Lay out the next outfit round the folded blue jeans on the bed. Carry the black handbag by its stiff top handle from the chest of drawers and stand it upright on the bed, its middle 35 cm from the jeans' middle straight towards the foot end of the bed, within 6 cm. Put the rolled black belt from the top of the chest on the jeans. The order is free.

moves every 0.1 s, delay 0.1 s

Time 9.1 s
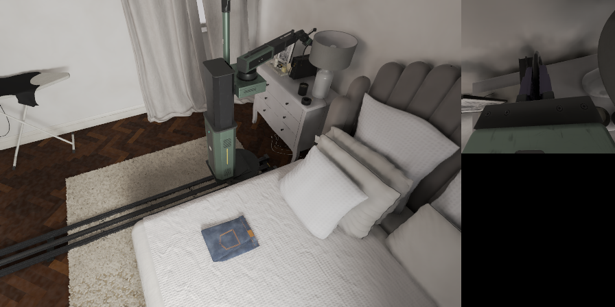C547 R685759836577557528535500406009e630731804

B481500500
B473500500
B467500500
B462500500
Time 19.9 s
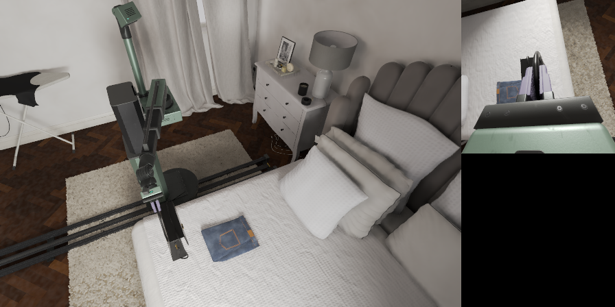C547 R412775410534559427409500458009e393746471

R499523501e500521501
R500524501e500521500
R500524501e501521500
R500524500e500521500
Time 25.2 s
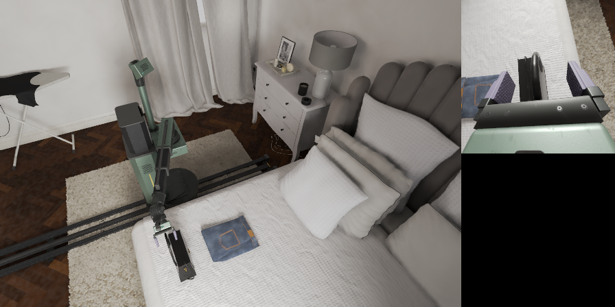C547 R409857409534558426409499458094e390828470

R500487500e501487500
R500480500e500481500
R500474500e500478502
R500472500e499478502
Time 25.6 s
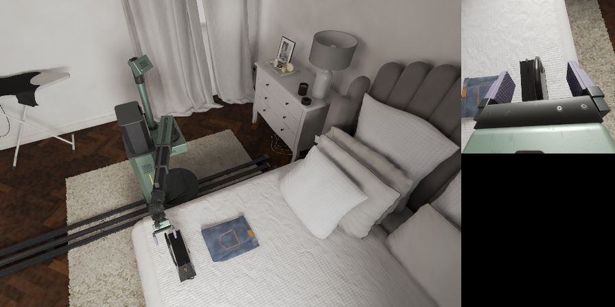C547 R409850409534558426409499458094e390823470

R500473500e500478502
R500475500e500479501
R500476500e500479500
R500475500e500479501
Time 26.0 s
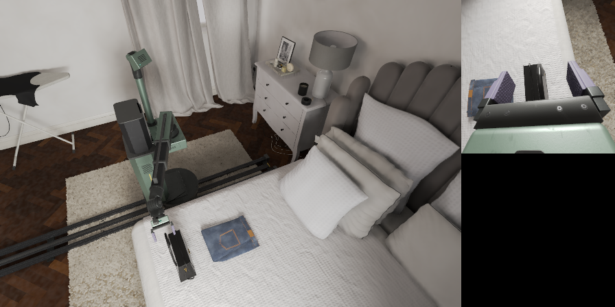C547 R409839409534556425409499458094e390813470

R500477500e500479500
R500483500e501480498
R500491500e501489499
hold
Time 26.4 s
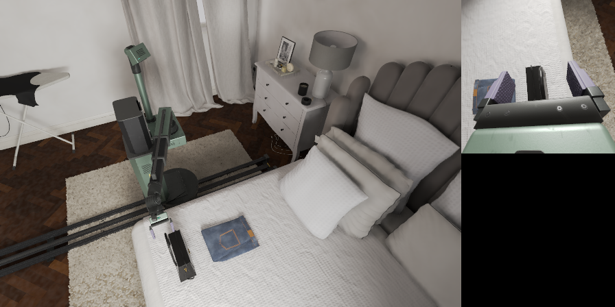C547 R409831409534558426409499458094e390804470

hold
hold
hold
B502500500
B509500500
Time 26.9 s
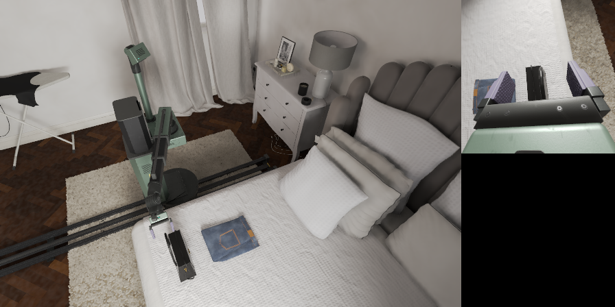C547 R409831409534558426409499458094e390803470

B520500500
B531500500
B541500500
B550500500
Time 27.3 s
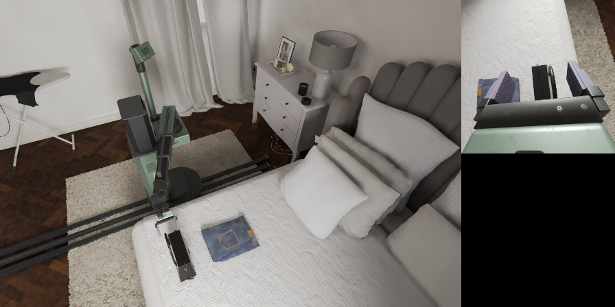C547 R418831413534558426409499458094e398803473

B557500500
B561499499
B564499499
B564501500
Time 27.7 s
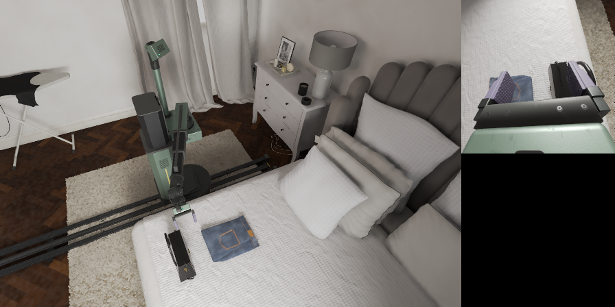C547 R441831424534558426409499458094e420803484

B562501500
B557499500
B551499500
B544500500
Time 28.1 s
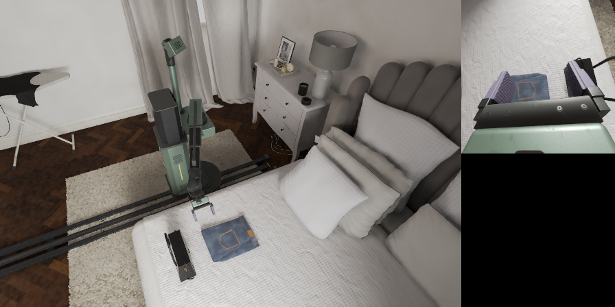C547 R466831435534558426409499458094e445803495

B535500499
B524500500
B512500500
hold
